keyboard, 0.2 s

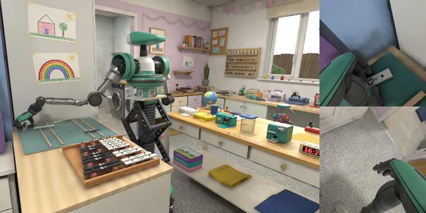R -193 379 2002, 27 96 -5, -74 24 63, 96, tips 15 -12 123, 21 106 124, 4 106 125, -13 107 122, -28 104 102. L -871 437 1264, -11 98 19, 89 1 45, 17, tips 17 -25 106, 17 -69 108, 6 -43 74, -10 -40 66, -22 -39 60. Base. Camera 442, 1 20 98, 100 -3 0

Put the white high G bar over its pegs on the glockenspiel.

L> f1 w1
